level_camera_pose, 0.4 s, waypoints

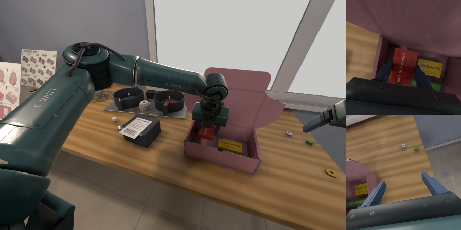R 434 234 268, 19 86 48, 93 0 -37, 93. L 136 324 392, 12 94 31, 93 0 -37, 54. Base. Head 21 33. Camera 1197, 0 55 84, 100 0 0
R608558317519586548593500463093 L534581348512594531593500463054 B500500500 E500500

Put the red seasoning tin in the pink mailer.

L534591349512594532593500464044 E499500
